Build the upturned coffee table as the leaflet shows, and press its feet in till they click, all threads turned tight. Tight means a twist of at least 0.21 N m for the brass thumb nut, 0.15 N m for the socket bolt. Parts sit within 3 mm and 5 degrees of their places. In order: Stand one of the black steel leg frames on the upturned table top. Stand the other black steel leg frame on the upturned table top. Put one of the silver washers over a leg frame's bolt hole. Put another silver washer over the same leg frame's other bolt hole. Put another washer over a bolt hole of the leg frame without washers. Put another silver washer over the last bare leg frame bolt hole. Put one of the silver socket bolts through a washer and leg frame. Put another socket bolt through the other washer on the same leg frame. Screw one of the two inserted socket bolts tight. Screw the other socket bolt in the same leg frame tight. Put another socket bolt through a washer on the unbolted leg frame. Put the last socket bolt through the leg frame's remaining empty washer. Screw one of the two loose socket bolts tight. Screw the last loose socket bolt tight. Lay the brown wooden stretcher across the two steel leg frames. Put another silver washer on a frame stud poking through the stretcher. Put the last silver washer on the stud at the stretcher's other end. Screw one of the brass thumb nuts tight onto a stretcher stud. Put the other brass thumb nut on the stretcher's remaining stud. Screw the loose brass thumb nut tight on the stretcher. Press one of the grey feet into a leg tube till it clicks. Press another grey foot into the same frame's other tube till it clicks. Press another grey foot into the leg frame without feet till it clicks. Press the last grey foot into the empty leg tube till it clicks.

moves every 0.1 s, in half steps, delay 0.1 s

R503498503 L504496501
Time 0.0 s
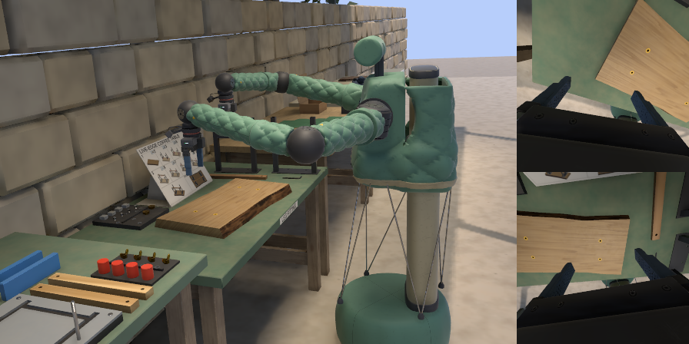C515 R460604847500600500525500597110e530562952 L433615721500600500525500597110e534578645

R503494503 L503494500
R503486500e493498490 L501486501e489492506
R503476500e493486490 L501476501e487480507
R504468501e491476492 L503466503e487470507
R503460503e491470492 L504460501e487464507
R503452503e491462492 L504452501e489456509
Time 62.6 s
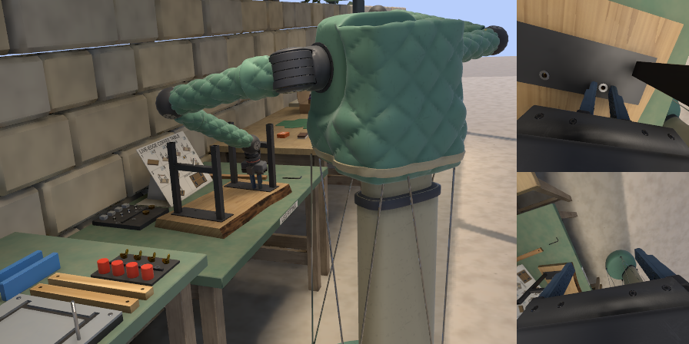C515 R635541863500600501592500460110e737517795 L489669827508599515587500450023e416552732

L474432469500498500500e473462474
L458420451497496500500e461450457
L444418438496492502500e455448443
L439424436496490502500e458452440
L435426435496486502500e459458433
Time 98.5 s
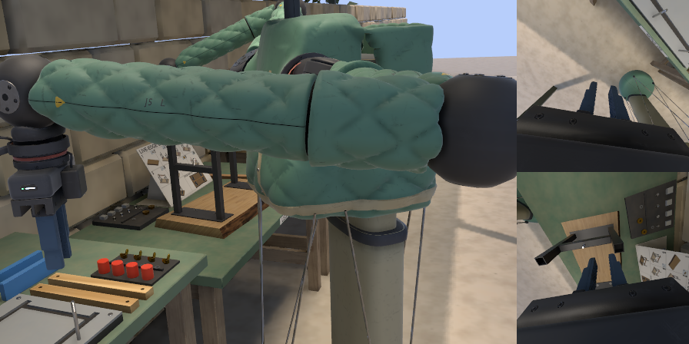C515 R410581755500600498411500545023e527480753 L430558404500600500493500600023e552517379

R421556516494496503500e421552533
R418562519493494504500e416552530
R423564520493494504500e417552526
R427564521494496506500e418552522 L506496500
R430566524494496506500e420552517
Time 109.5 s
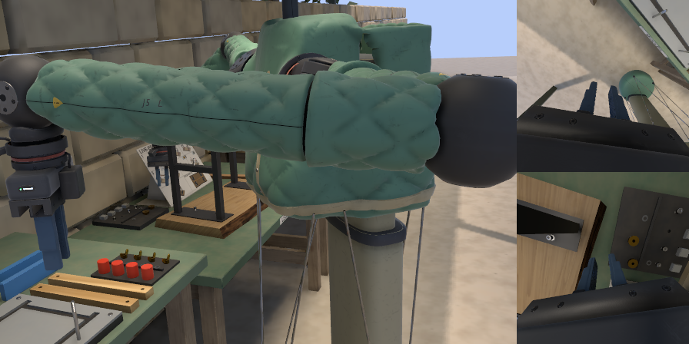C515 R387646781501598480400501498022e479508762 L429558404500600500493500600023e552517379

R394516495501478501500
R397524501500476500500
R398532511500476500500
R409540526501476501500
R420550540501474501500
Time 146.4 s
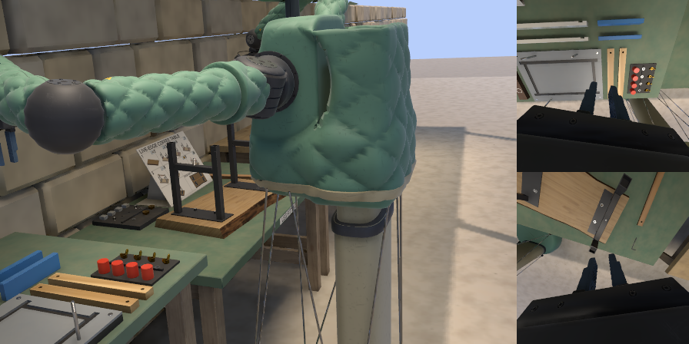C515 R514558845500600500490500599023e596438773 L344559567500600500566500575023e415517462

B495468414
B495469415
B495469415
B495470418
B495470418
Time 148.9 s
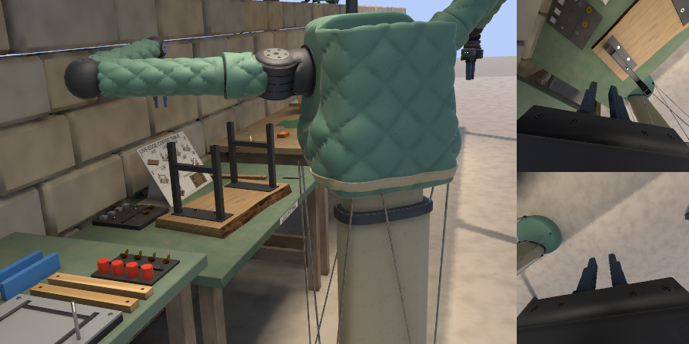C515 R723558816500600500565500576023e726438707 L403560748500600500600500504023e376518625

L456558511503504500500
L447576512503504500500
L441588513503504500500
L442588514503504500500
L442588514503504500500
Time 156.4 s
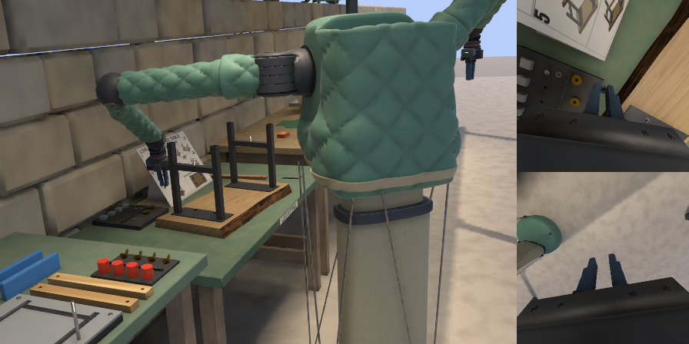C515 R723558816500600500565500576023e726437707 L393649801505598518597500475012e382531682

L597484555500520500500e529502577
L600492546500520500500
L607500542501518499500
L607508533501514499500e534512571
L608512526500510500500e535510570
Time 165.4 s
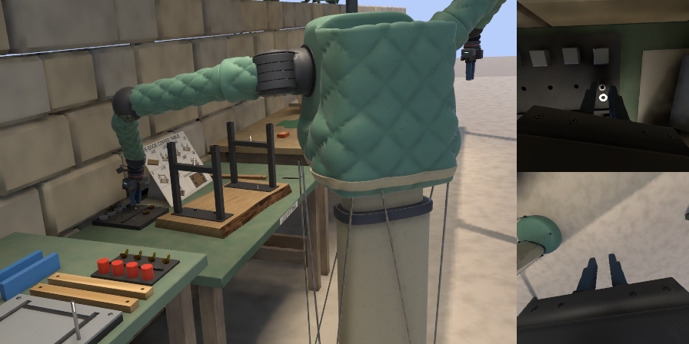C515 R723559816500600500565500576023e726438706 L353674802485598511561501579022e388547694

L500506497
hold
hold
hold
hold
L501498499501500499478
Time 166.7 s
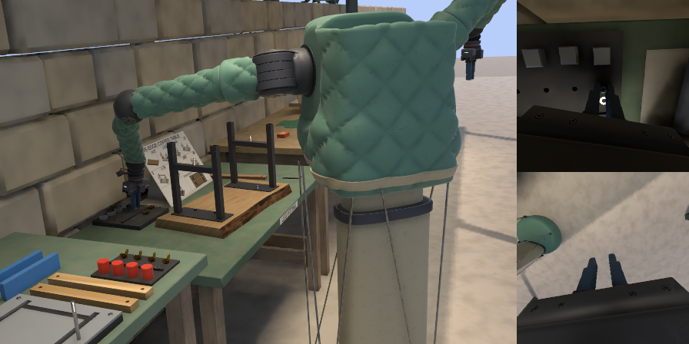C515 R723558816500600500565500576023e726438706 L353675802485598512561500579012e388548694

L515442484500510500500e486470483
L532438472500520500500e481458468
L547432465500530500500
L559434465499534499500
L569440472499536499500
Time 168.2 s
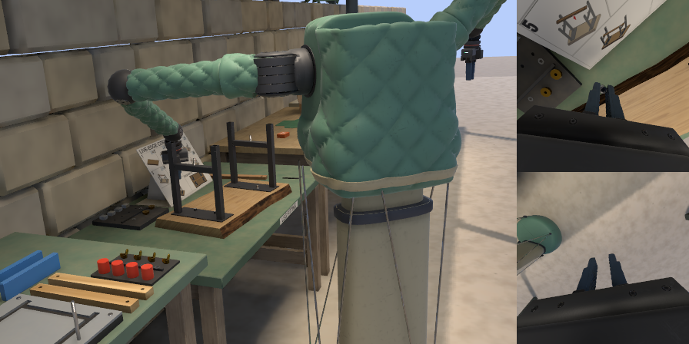C515 R723558816500600500565500576023e726437706 L406648814497599512598500520012e388532699

L593514550501528499500e543520577
L597514549503532500500
L596514542503532500500
L601518539503534500500e545526566
L600516537504534498500e547524564
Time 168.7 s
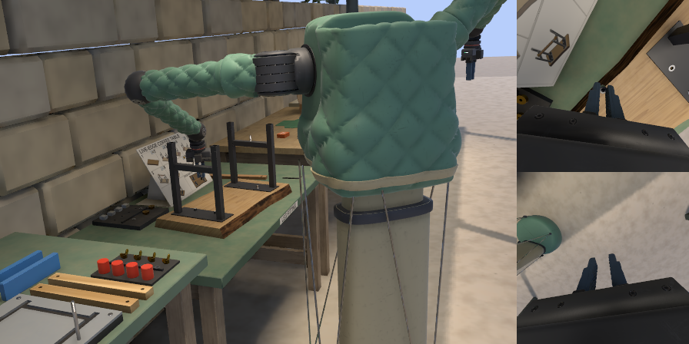C515 R723559816500600500565500576023e726438706 L431653827501599513600500492012e398536716

L600518535504534498500e549526564
L598518533504534498500e551528560
L598524530506536497500e552534558
L594524529506534497500e554534557
L577524521504528498500
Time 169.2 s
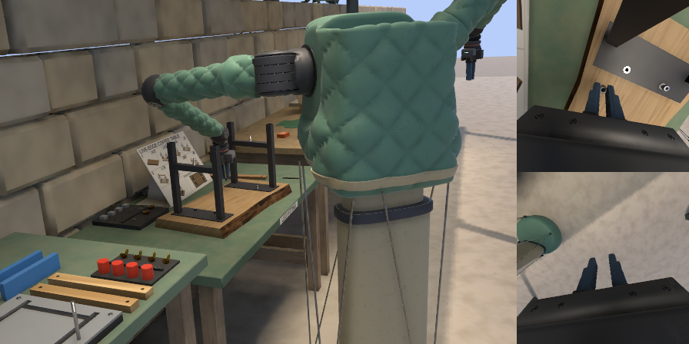C515 R723559816500600500565500576023e726437706 L458659837507598516592499461012e409542729

L553520514504518498500
L524510507503510500500
hold
L500496497
hold
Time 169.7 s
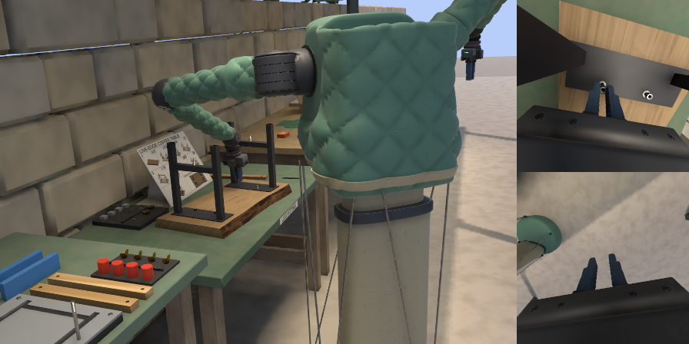C515 R723559816500600500565500576023e726437705 L468663840509598517587500450012e413544733

hold
hold
hold
hold
hold
L496506496
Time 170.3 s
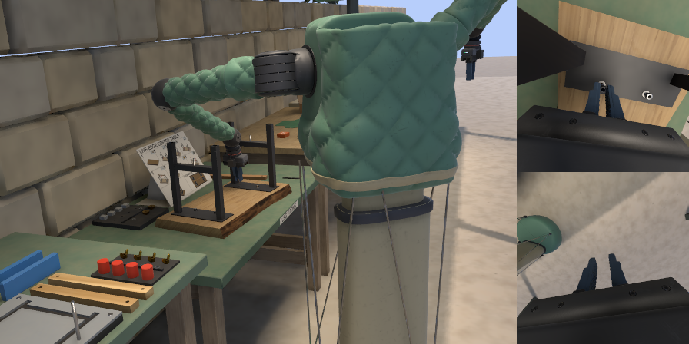C515 R723559816500600500565500576023e726437706 L468663840509598517587500450012e413545733

L496514496
L498514496
L500508497
L499504499
L499504499
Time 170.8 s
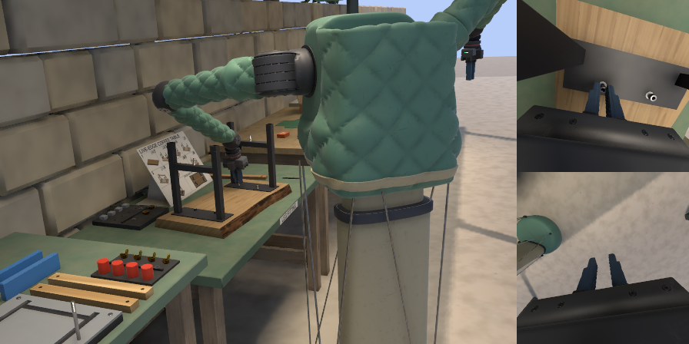C515 R723559816500600500565500576023e726437706 L467666840509598517587500450012e413547733

L498502496
L498502496
L497502497
L497504497
L500504497
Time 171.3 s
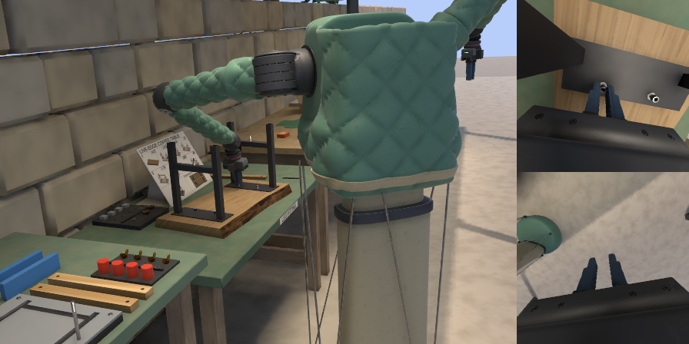C515 R723559816500600500565500576023e726437706 L467667840509598517587500450012e414548733

L500504497
hold
hold
L499500499500500500510
hold
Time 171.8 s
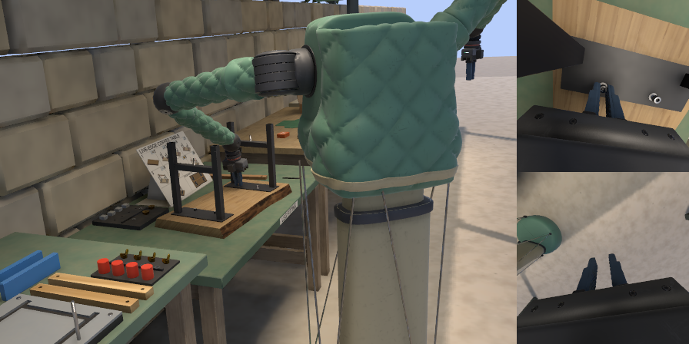C515 R723559816500600500565500576023e726437706 L467668840509598516587500450012e414548733

L500500506501496499500
L502502518503488497500
L496500507503486497500e513506510
L481498471503492500492
L479496452
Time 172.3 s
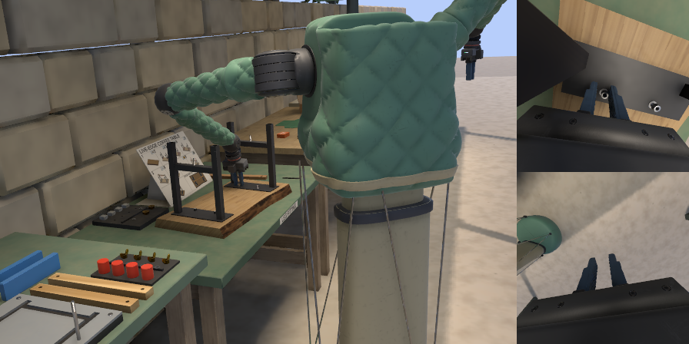C515 R723559816500600500565500576023e726437706 L466669840509598519590500457022e413548732

L492496462
L510496498
L528498535
L524500545500496500500
L509498534501488499500e530512526
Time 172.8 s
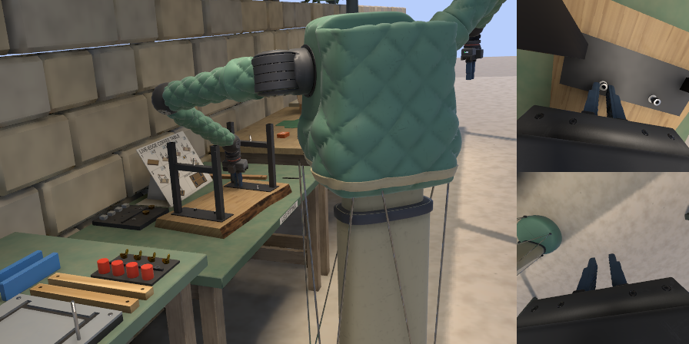C515 R723558816500600500565500576023e726437706 L468669842508598519591500458014e415549734

L486498497503486497500e503502503
L472496460
L472496445
L488496463
L510496498
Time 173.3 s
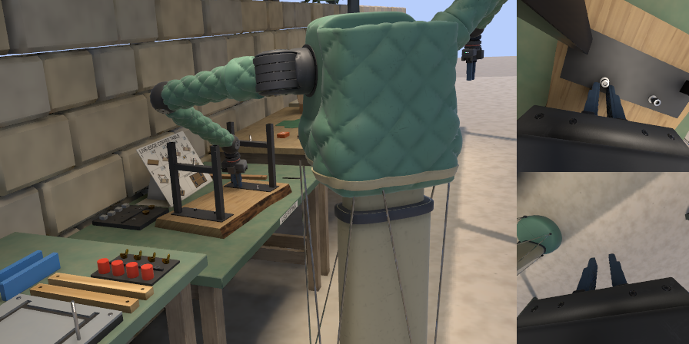C515 R723558815500600500565500576023e726437705 L466669836509597521593500463014e410547729

L526498536
L519500546500496500500
L505498532503488500500
L486496495503488500500e501502501
L474496455e478494479
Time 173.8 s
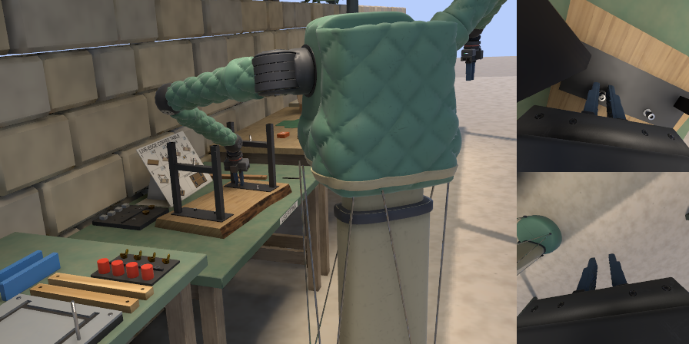C515 R724559816499600500565501576023e726437706 L468669843507597522595500469015e415548734

L475496445501498499500e477496478
L491496463
L508496500
L522500538
L517500549500496500500
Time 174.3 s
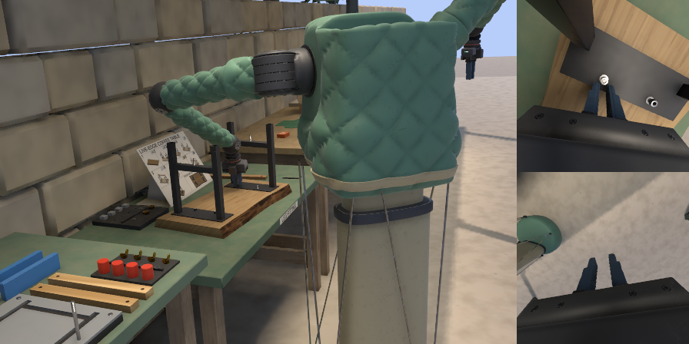C515 R723558815500600500565500576023e726437706 L467669839507597523595500470014e413547732

L503498531503488500500
L484496493503486500500
L475496454e477496475
L479496444e475494474
L494496461e493496493
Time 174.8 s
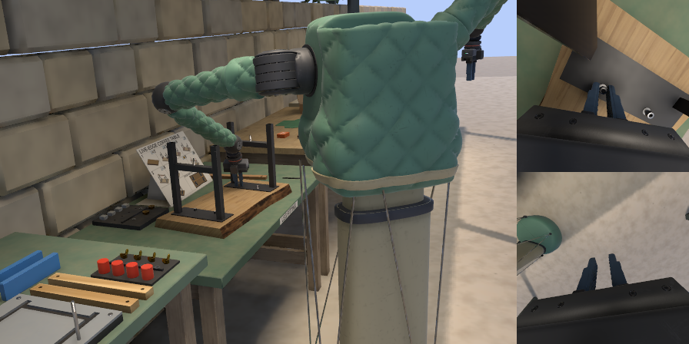C515 R723559816500600500565500576023e726437705 L467669837506597524597500477014e411547730

L508496500
L519498541500500500500
L512500548500496500500
L499500530503488500500
L484498493504488498500
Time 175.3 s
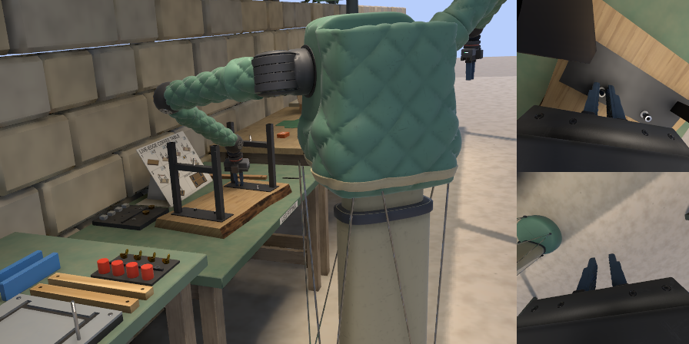C515 R723559816500600500565501576023e726438706 L468669843504597525598500481014e415548734

L478496454e477498475
L483496442e480494481
L496496460500498500500
L510496501
L518500542
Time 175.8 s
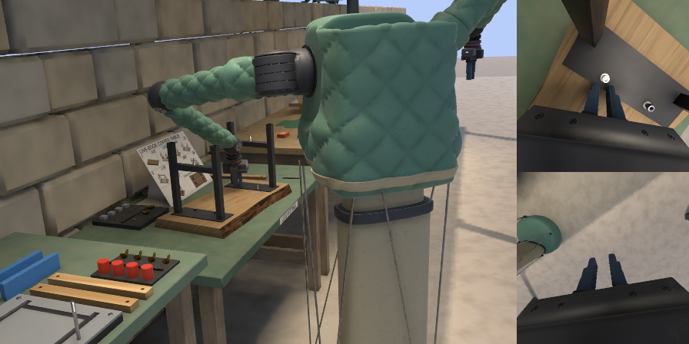C515 R723558815500600500565500576023e726437705 L467668836505596526599500484014e411546730

L510500551501496501500
L496498533503490500500
L486498492504488498500
L482496452e480494481
L486496439e480492481
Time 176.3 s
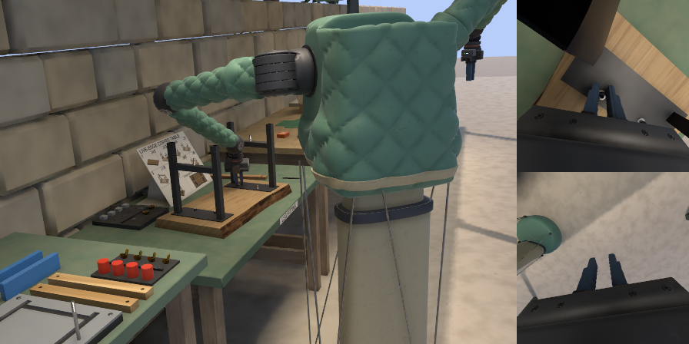C515 R724559816499600500565501576023e726437705 L467669840503596528600500491015e412547731

L499496460e494504492
L508498500e519512518
L515500542
L505498552500494500500
L495498531503488500500
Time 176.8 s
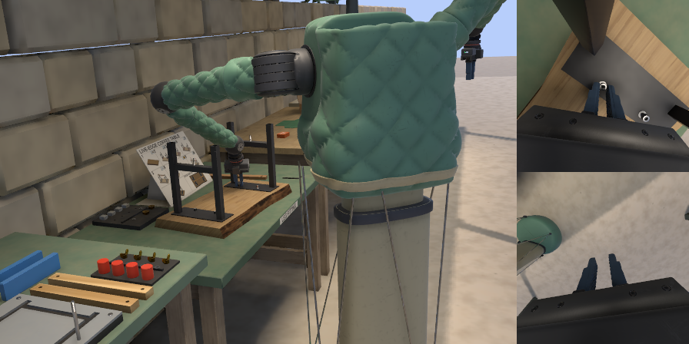C515 R723558816500600500565500576023e726437706 L468668841502596528600500491015e412547732

L486496489503488500500
L483496451
L490496441e480498478
L501496462e497498497
L509498503500498500500e522504524
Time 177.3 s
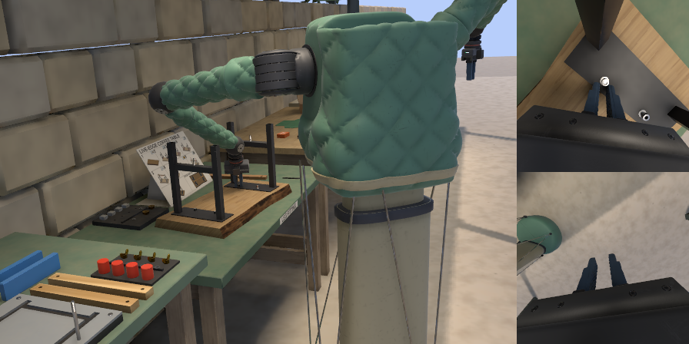C515 R723558815500600500565500576023e726437705 L467668836501595530600500498014e410546729

L512500545
L501500551500496500500
L491498530503490500500
L486496489504486501500
L489496451503492500500
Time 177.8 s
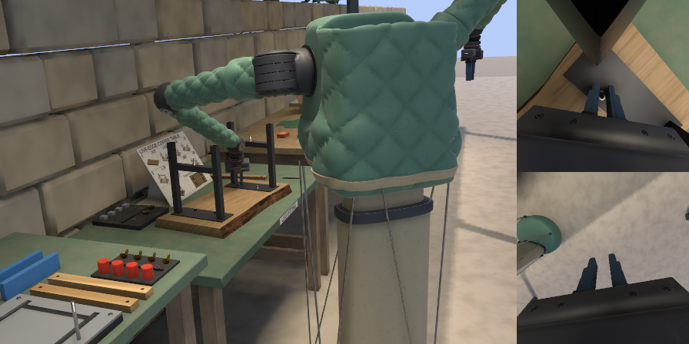C515 R723559816500600500565501576023e726437706 L467669843499595531600500505015e413548733

L496498441
L503498462e499498499
L509496503e522502524
L508496544
L501502540
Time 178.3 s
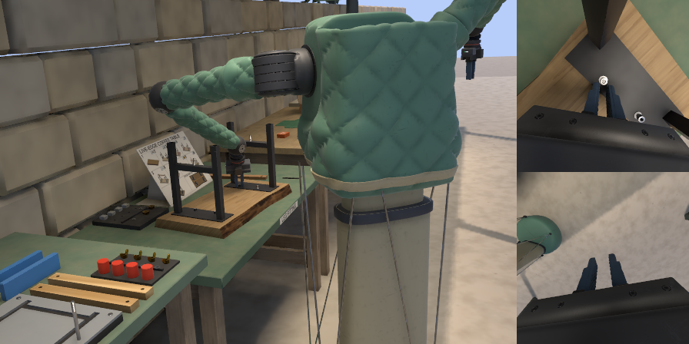C515 R723558815500600500565500576023e726437706 L468668839498595531600500506014e412547732

L495506509
L493508487
hold
hold
hold
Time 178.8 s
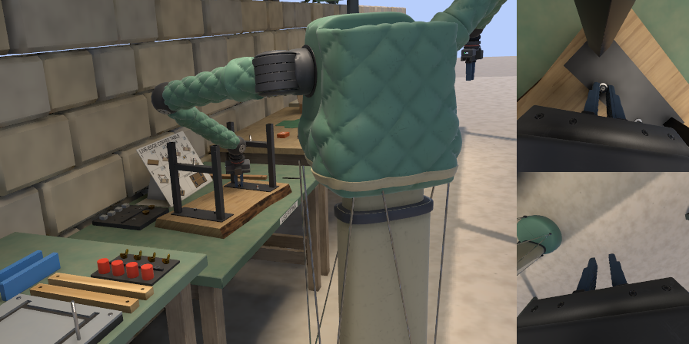C515 R723559816500600500565500576023e726437706 L467669840498595531600500506014e412548731

hold
L498494496500500500486
hold
hold
hold
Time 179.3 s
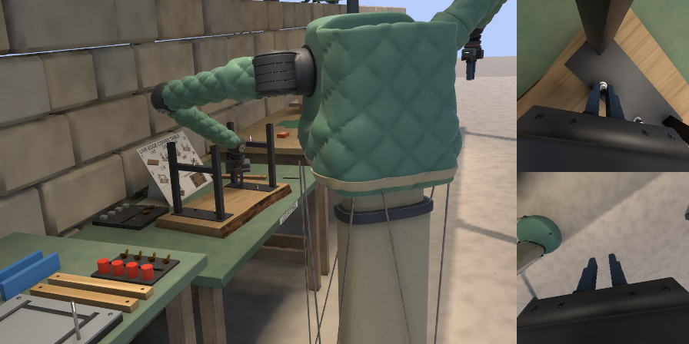C515 R723559816500600500565500576023e726437706 L467668840499595531600500505012e412547731

L497498497501508501500
L497498497501520501500
L497498497500530500500
L497498497500534500500e506500506
L497498497500534500500
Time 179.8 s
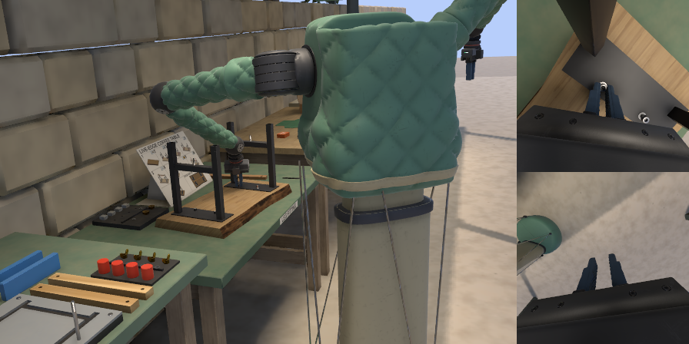C515 R723558816500600500565500576023e726437706 L467668840505595531599500486011e411547730

L497498497500534500500
L497498497500536500500
L497498497501536501500
L497498497501536501500e509508508
L497498497501538501500
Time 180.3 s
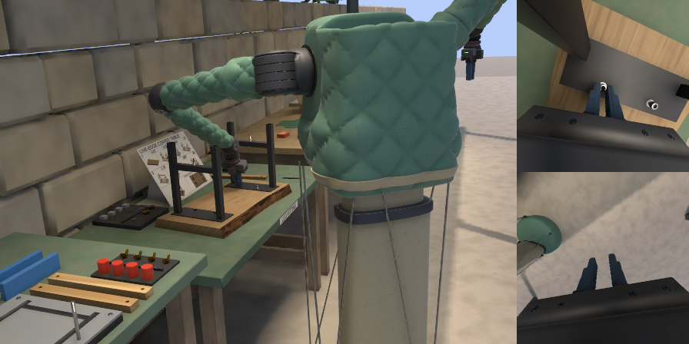C515 R723559816500600500565500576023e726437706 L467668840514595528590500457011e410547729

L497498497501538501500
L497498497500536500500
L497498497500528500500
L497498497501516501500
hold
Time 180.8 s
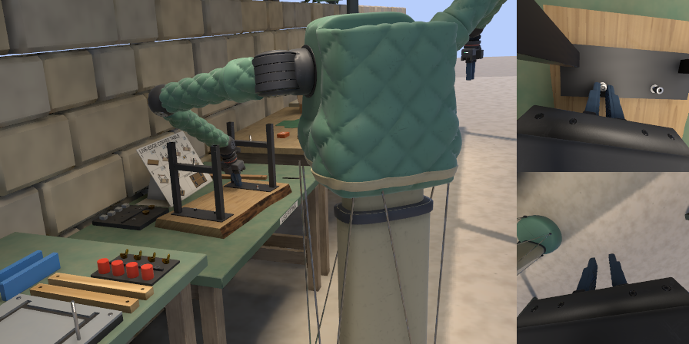C515 R723559816500600500565500576023e726437706 L467668840521595524576500435012e410549728

hold
L498498496500502500511
hold
hold
hold
L500494497
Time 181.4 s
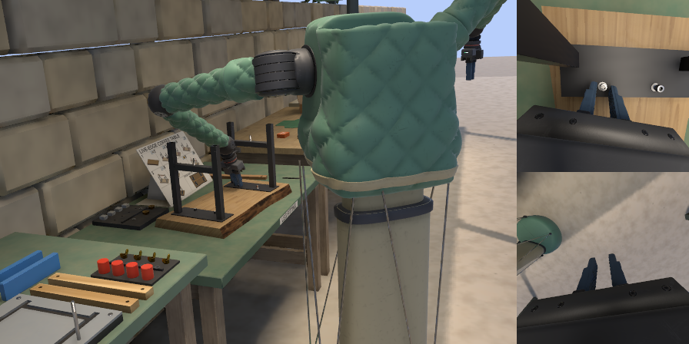C515 R723559816500600500565500576023e726437706 L467669840521595524576500435023e410549728

L501476493499500501500
L508458486499496501500e500478506
L535464472496490504500e507470515
L563478460492484506500e520476528
L580490452490480507500e529482536
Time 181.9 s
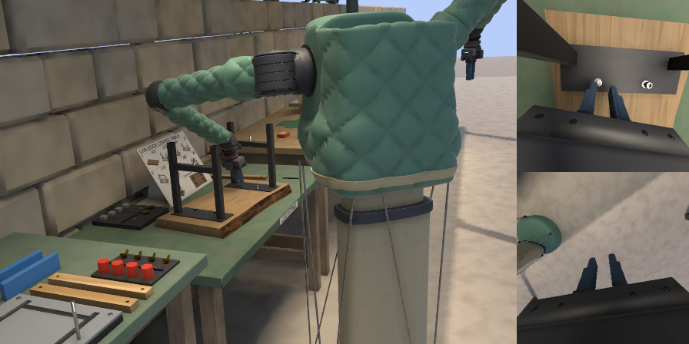C515 R723559816500600500565500576023e726437706 L472663836517596522579500438023e409543730

L578494456490480507500e533490537
L561510465492486506500e535504536
L546520478493490504500
L522530488496494502500
L508532494
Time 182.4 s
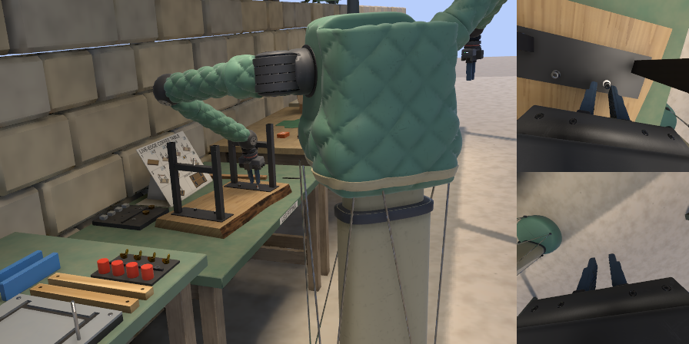C515 R723559816500600500565500576023e726437706 L488665828509598517587501450023e416542736

L499520499
hold
hold
hold
L500498497500500500492
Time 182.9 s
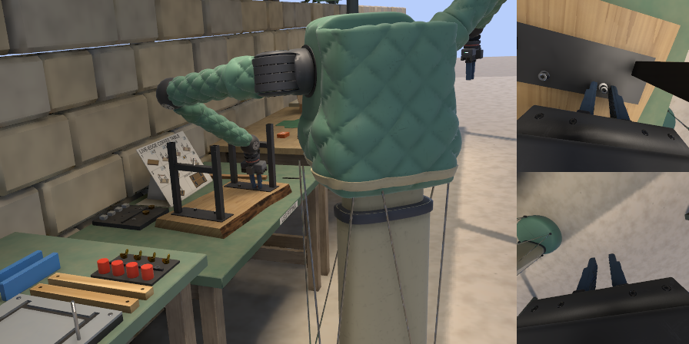C515 R723559816500600500565500576023e726437706 L489669828510598517587500450023e416544737

hold
hold
L497496497
L499496499
L505496513501500499500
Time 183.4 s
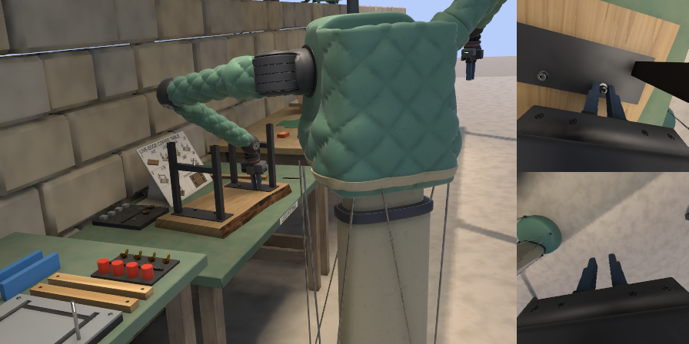C515 R723559816500600500565500576023e726437706 L489669828510598516587500450015e416544737

L505496521504498498500
L489496495e503502503
L472498462
L479498461500500500500
L498498479
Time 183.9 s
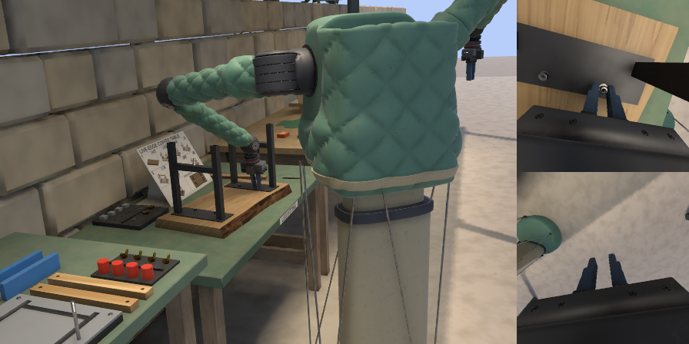C515 R723559816499600500565500576023e726437706 L487669825510598518587500451015e414543734

L522496515
L531498540
L524496542501500499500
L499498516504500498500
L476496479e486500486
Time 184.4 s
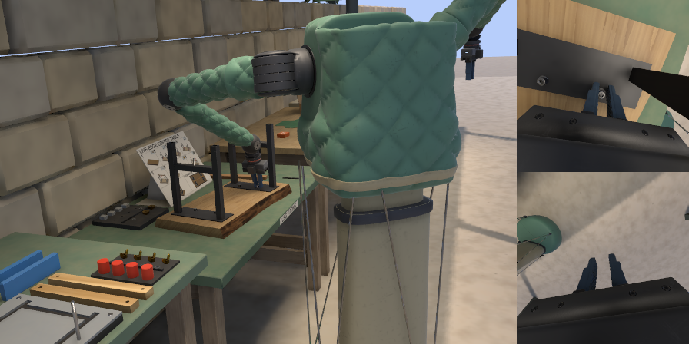C515 R723559816500600500565500576023e726438706 L491669830510598518587500451015e418545738

L465496453e473496474
L475496454e481498482
L497496477e504504504
L523498516e532508530
L532500545
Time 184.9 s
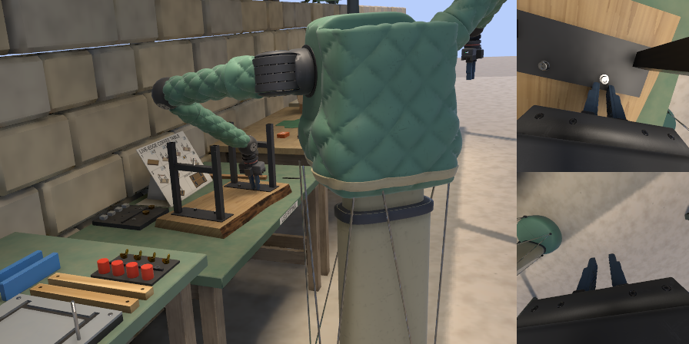C515 R723558815500600500565500576023e726437706 L488668824511597520587500451015e415544735

L522498541501500499500
L497496514503498497500
L475496476
L466496451
L475496454
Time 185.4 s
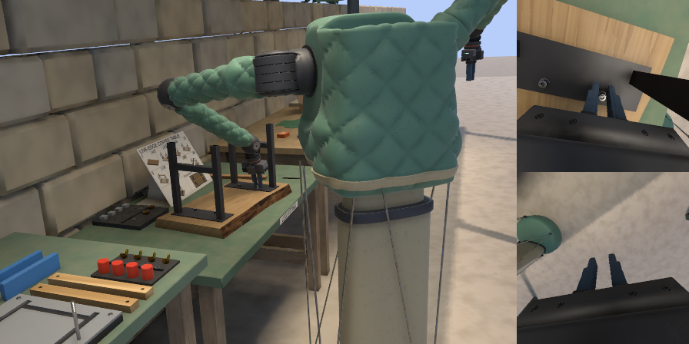C515 R724559816499600500565501576023e726437705 L489669828512597521588500452015e414544734

L498496479
L523498516
L533500543e549510547
L519502541e537510533
L500500517503500497500e513510510
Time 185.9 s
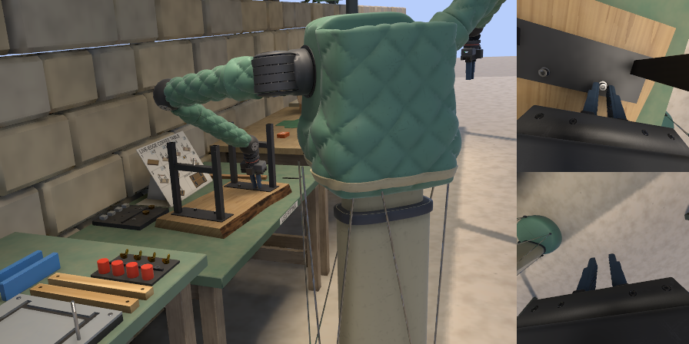C515 R723558816500600500565500576023e726438706 L490669830511597521588500452015e417545737

L477498478
L465494450
L474494452
L497496477
L523498516
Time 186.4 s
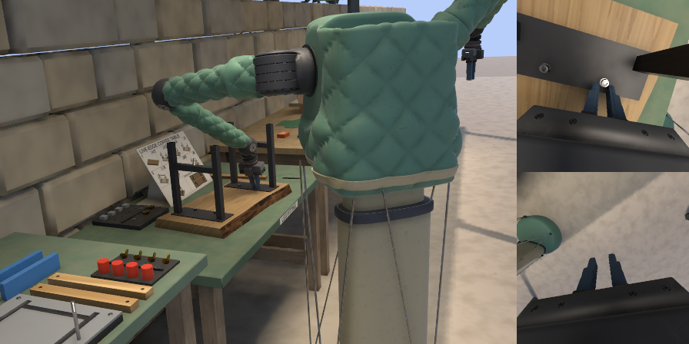C515 R723558815500600500565500576023e726437705 L487668824513597522588500452015e412544732

L533500543
L521498542
L500500517504500498500e514504514
L475498476504498498500e486498486
L466494448
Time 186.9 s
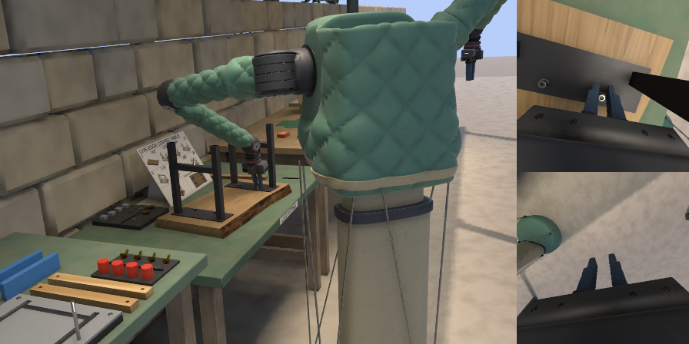C515 R723559817499600500565501576023e726437706 L490669831512596523588500453015e415545735

L475496454
L497498477
L524498518
L532500545
L521498542501500499500
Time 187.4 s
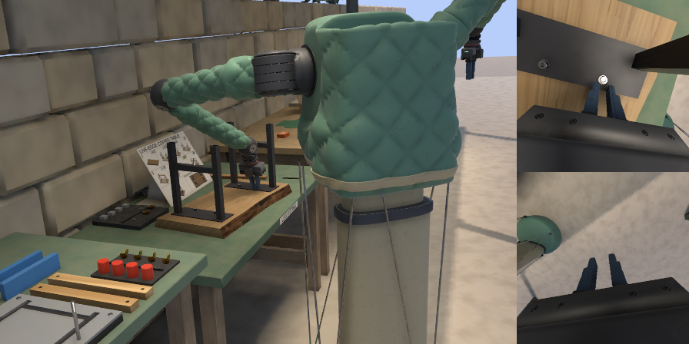C515 R723558815500600500565500576023e726437706 L489668827512596524589500454016e415545735

L497498514503500497500
L475496476e486500486
L468494450e474494475
L476496452e483496483
L497498477e504502504
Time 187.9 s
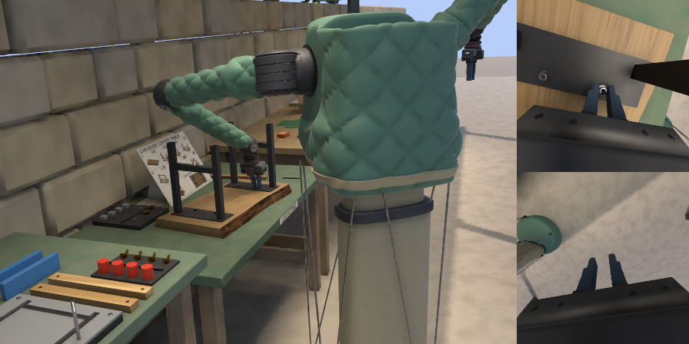C515 R723559816500600500565500576023e726437705 L487669825513596525589500454015e411544731

L523498516e530512529
L531498546e545514543
L521498542501498499500e533518529
L499496516e510512507
L474496475e483506481
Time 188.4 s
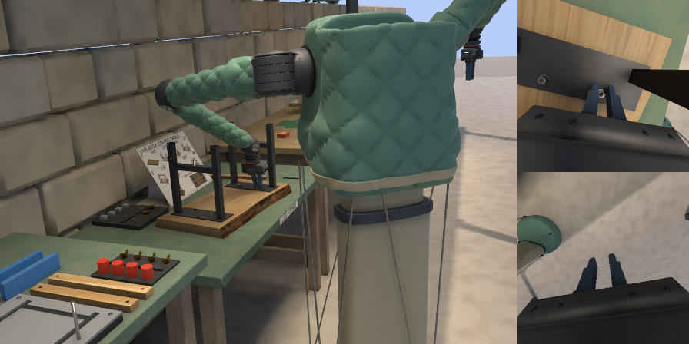C515 R723559817500600500565501576023e726437706 L491669831513596525589500455015e415545735

L468496450e471502469
L476498452e480502478
L498498479501500501500e504502504
L522500518e529508528
L531500543500500500500e542514540
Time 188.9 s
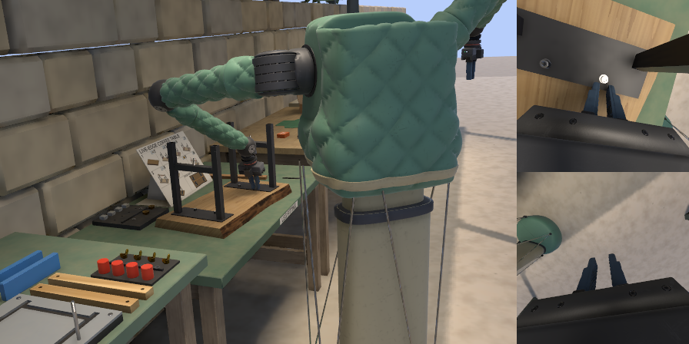C515 R723558815500600500565500576023e726437706 L488668824514595527589500454015e412545732

L519498541501500499500e532512530
L499498516503500497500
L477496478
L468496450
L475498451
